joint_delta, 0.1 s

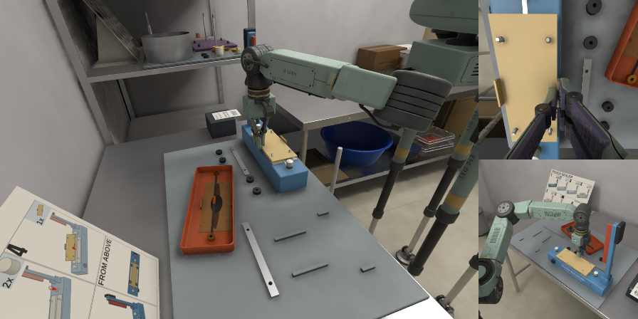R joints -56 111 80 104 67 95 -156, 692 4 906, -1 0 -100, 96 27 0, 2. Torso joints 561. Base. Camera 749 674 1281, 2 -84 -55, -100 2 -6

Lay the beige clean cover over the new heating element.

R499495508507507492498498
